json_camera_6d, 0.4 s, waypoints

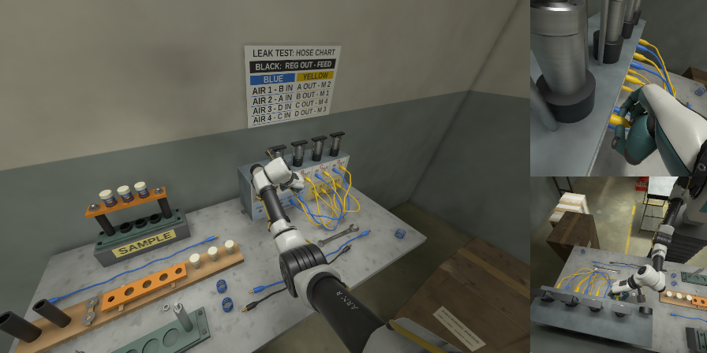R 98 51 845, -18 56 81, 90 -24 36, 2, tips 14 36 105, 18 59 108, 7 45 63, -10 43 56, -22 42 50. Base. Head -22 33. Camera 1500, 0 -83 -56
{"arm": {"position": [0.098, 0.051, 0.845], "rotation": [-0.400, -0.794, 0.458, 0.899, -0.245, 0.362], "gripper": 0.002, "thumb": [0.014, 0.036, 0.105], "index": [0.018, 0.059, 0.108], "middle": [0.007, 0.045, 0.063], "ring": [-0.010, 0.043, 0.056], "little": [-0.022, 0.042, 0.050]}, "base": [0.000, 0.000, 0.000], "head": [-0.385, 0.578]}

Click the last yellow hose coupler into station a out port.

{"arm": {"position": [0.094, 0.049, 0.845], "rotation": [-0.410, -0.786, 0.462, 0.895, -0.248, 0.371], "gripper": 0.000, "thumb": [0.022, 0.060, 0.089], "index": [0.025, 0.033, 0.088], "middle": [0.007, 0.045, 0.063], "ring": [-0.011, 0.043, 0.056], "little": [-0.022, 0.043, 0.050]}, "base": [0.000, 0.000, 0.000], "head": [-0.385, 0.579]}
